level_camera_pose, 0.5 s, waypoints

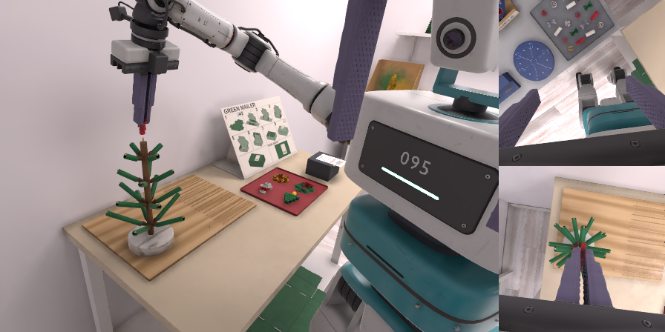R -228 212 652, -20 97 16, 60 0 80, 6. L 121 79 196, 0 100 0, -42 0 91, 128. Base. Camera 581, 3 43 90, 100 -8 0
R443553413480597516560500580006 L530520299500600500458500591128 B500500500

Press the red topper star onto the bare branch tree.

R443558413479597515560500580000
